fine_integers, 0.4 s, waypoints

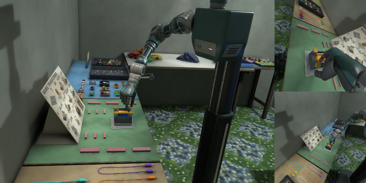R 320 -274 87, 0 1 -100, 83 56 1, 22, tips 15 21 125, 15 72 126, 7 44 73, -10 40 64, -22 40 57. Base. Camera 897 803 644, -47 -81 -35, -88 48 7
31991,-27392,8736,-14700,-27740,-132,2194,1472,2091,12458,1481,7214,12569,651,4355,7323,-977,4046,6397,-2197,4005,5733,0,0,0

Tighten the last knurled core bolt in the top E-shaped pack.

32086,-27216,9736,-14733,-27724,-56,2159,1507,2123,12486,1447,7151,12565,647,4380,7413,-976,4010,6538,-2127,3981,5849,2,19,2
